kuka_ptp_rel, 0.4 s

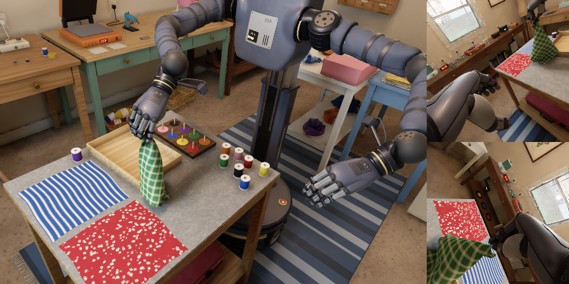R joints 81 1 -84 59 40 -56 31, 716 84 1026, 32 -16 -94, 81 56 18, 0, tips 14 45 124, 26 49 125, 3 45 125, -12 47 122, -28 49 109. L joints 54 86 -69 76 147 -48 -59, 508 513 1001, 13 -34 -93, -89 37 -26, 63, tips 15 -8 124, 21 -85 126, 4 -85 125, -13 -85 122, -28 -88 109. Torso joints 743. Base. Camera 1101 669 1525, -61 -53 -59, -69 72 7

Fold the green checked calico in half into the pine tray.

R: PTP_REL {A1 -3.50, A2 -2.10, A3 -1.81, A4 3.69, A5 -6.23, A6 -2.46, A7 7.07}
R: GRIP(0.1)
L: PTP_REL {A1 0.02, A2 -0.08, A3 0.01, A4 -0.09, A5 -0.06, A6 -0.03, A7 0.04}
